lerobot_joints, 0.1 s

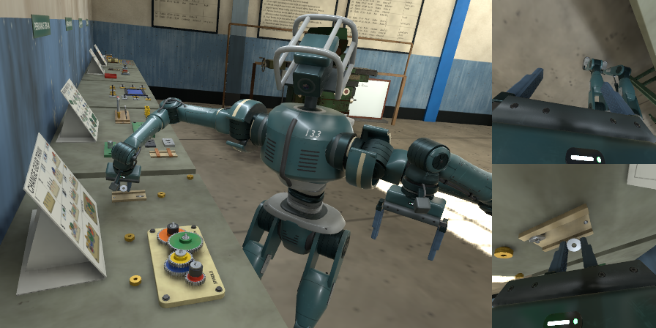R joints 81 87 -100 104 -115 100 -25, 292 -565 39, -33 -45 -83, 72 -69 9, 25. L joints 148 95 -122 132 -75 112 -139, 272 373 208, -1 0 -100, 0 -100 0, 110. Torso joints 400. Base. Camera 1051 427 607, -80 -50 -34, -56 82 10
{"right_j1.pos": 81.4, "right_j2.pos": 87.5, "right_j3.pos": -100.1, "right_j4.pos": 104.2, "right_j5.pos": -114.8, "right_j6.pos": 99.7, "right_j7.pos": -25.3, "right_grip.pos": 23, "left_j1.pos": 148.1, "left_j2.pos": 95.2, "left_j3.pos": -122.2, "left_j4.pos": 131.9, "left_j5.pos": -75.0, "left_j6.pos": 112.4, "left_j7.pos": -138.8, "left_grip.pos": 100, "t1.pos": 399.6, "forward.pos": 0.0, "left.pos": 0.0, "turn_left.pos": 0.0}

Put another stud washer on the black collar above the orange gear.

{"right_j1.pos": 83.1, "right_j2.pos": 87.1, "right_j3.pos": -97.0, "right_j4.pos": 108.8, "right_j5.pos": -110.4, "right_j6.pos": 102.6, "right_j7.pos": -21.9, "right_grip.pos": 14, "left_j1.pos": 148.1, "left_j2.pos": 95.2, "left_j3.pos": -122.2, "left_j4.pos": 131.8, "left_j5.pos": -75.1, "left_j6.pos": 112.4, "left_j7.pos": -138.8, "left_grip.pos": 100, "t1.pos": 399.6, "forward.pos": -0.1, "left.pos": -0.1, "turn_left.pos": 0.0}
